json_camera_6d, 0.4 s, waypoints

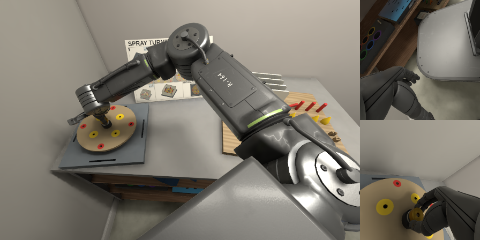R -310 0 579, 1 63 78, -61 -61 50, 22, tips 13 22 104, 20 56 105, 5 57 106, -9 35 48, -18 34 43. L -249 712 641, -14 90 42, -27 38 -89, 81, tips 13 10 103, 18 -89 104, 3 -90 105, -11 -90 102, -24 -88 86. Base. Head -32 52. Camera 1376, 0 -62 -79
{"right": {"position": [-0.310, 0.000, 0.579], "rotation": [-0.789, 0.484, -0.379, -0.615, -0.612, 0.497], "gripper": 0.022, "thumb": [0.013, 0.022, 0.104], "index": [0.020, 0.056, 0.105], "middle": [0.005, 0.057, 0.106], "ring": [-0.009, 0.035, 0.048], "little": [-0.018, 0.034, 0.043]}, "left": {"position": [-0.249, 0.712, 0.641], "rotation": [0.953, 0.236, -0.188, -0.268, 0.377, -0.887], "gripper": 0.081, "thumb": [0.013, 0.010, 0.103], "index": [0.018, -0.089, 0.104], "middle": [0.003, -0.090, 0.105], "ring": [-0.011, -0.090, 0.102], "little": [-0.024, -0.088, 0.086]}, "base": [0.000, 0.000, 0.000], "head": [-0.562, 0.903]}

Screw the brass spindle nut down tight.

{"right": {"position": [-0.309, 0.000, 0.580], "rotation": [-0.985, -0.126, 0.121, 0.174, -0.774, 0.608], "gripper": 0.007, "thumb": [0.013, 0.035, 0.100], "index": [0.019, 0.049, 0.103], "middle": [0.004, 0.047, 0.102], "ring": [-0.009, 0.035, 0.047], "little": [-0.018, 0.035, 0.042]}, "left": {"position": [-0.249, 0.712, 0.641], "rotation": [0.953, 0.236, -0.188, -0.268, 0.375, -0.887], "gripper": 0.081, "thumb": [0.013, 0.010, 0.103], "index": [0.018, -0.089, 0.104], "middle": [0.003, -0.090, 0.105], "ring": [-0.011, -0.090, 0.102], "little": [-0.024, -0.088, 0.086]}, "base": [0.000, 0.000, 0.000], "head": [-0.561, 0.903]}
